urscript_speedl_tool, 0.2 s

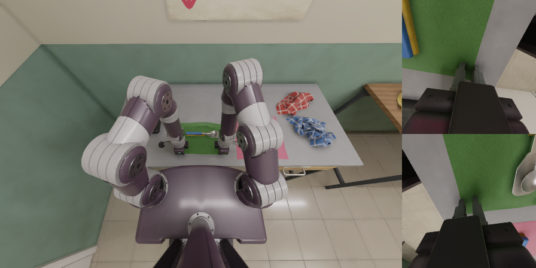R 118 749 282, 0 100 1, 1 -1 100, 19. L -112 749 282, 0 100 0, -1 0 -100, 20. Base. Head 0 62. Camera 1562, 0 88 47, 100 0 0

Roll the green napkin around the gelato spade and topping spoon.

speedl(in_tool([0.001, 0.009, -0.004, 0.00, 0.00, 0.00]), a=5) # right
rq_move(219) # right
speedl(in_tool([0.004, -0.011, 0.000, 0.03, 0.00, 0.00]), a=5) # left
rq_move(222) # left
set_base([0.000, 0.000, 0.00])
set_head([0.00, 0.00])
